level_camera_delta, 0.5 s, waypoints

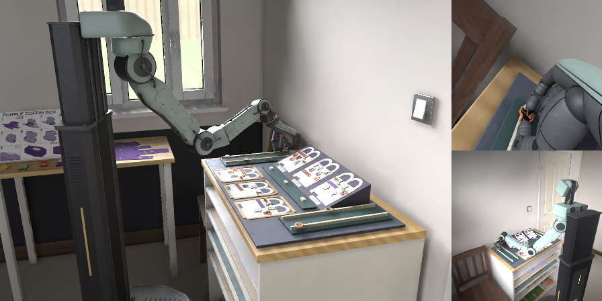R 268 594 1857, 3 100 1, 97 -3 25, 10, tips 22 35 128, 24 75 130, 8 52 87, -13 48 77. Base. Camera 619, -1 30 95, 100 2 0

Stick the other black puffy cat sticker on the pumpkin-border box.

R480490480500500500497t500501500i500498499m500500496r500501497 B500500500
